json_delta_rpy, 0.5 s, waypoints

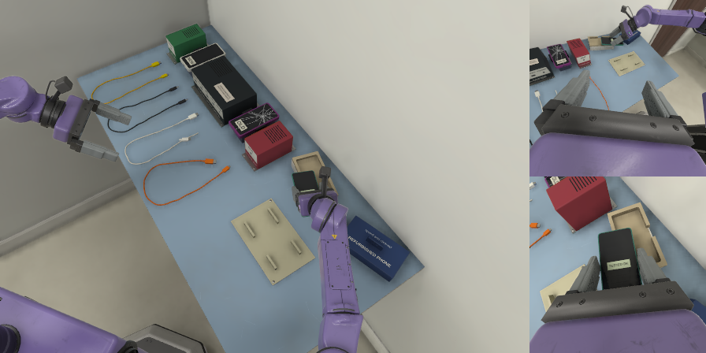R 651 -351 81, 65 37 -67, 49 -87 0, 67. L 500 76 320, 22 -84 -50, -97 -26 1, 94. Base. Camera 108 -416 1023, 49 18 -85, 34 -94 0

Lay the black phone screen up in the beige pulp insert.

{"right": {"position": {"x": 17.2, "y": -1.1, "z": 2.9}, "rotation": {"roll": 0.2, "pitch": -0.4, "yaw": 7.8}, "grip": 0.65}, "left": {"position": {"x": -0.4, "y": 0.3, "z": 0.4}}}
